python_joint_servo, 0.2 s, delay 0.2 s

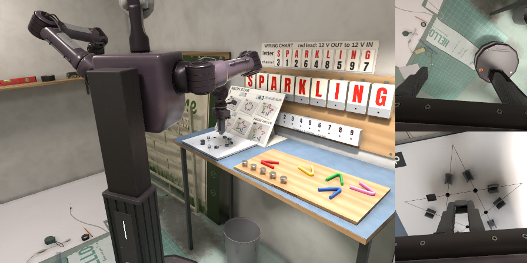R joints 95 23 -113 78 -71 9 1, 542 -136 79, -1 0 -100, -57 -82 1, 19. L joints 17 135 -17 115 -73 40 107, 327 462 332, 0 0 -100, 0 -100 0, 110. Torso joints 799. Base. Camera -777 -601 571, 86 40 -33, 40 -91 -5
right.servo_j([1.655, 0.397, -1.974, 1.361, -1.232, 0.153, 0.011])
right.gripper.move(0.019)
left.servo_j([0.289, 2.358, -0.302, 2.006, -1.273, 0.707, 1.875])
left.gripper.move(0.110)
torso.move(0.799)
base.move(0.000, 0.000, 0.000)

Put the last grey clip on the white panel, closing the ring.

right.servo_j([1.606, 0.176, -2.003, 1.081, -1.205, 0.218, -0.071])
right.gripper.move(0.000)
left.servo_j([0.291, 2.359, -0.300, 2.008, -1.275, 0.709, 1.877])
